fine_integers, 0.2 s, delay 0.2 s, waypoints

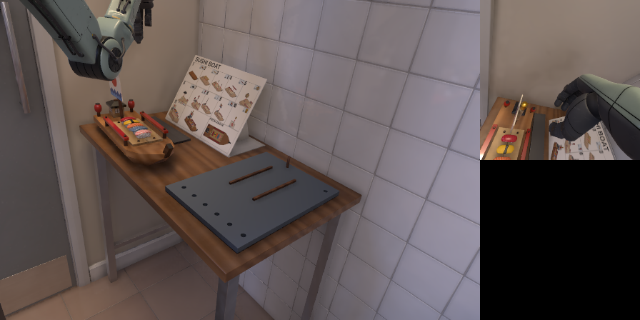R 364 559 1198, 1 2 -100, 8 100 2, 39, tips 19 27 149, 31 84 150, 9 85 150, -13 48 79. Base. Camera 230 -644 1372, 38 80 -46, 92 -37 10
36350,55919,119821,1229,31331,336,3857,1942,2725,14873,3066,8435,15033,859,8549,14976,-1342,4838,7949,0,0,0

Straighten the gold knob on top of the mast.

29023,57807,117321,3191,31184,736,3008,1943,3236,14775,3066,7919,14934,858,8289,14878,-1342,4838,7649,-37,-1,0
